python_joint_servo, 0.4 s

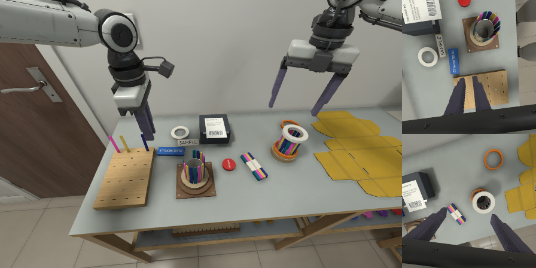R joints 113 51 -100 85 -76 99 -119, 501 -319 1047, 0 0 -100, -45 -89 0, 108. L joints 121 21 -121 88 121 -74 -38, 490 108 990, 0 -1 -100, -100 4 0, 18. Torso joints 350. Base. Camera 150 -8 1320, 69 -7 -72, -11 -99 0
right.servo_j([1.973, 0.886, -1.747, 1.485, -1.330, 1.732, -2.076])
right.gripper.move(0.108)
left.servo_j([2.118, 0.374, -2.114, 1.543, 2.111, -1.297, -0.656])
left.gripper.move(0.018)
torso.move(0.350)
base.move(0.000, 0.000, 0.000)

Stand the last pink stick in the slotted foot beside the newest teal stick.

left.servo_j([2.100, 0.573, -2.170, 1.441, 2.052, -1.365, -0.916])
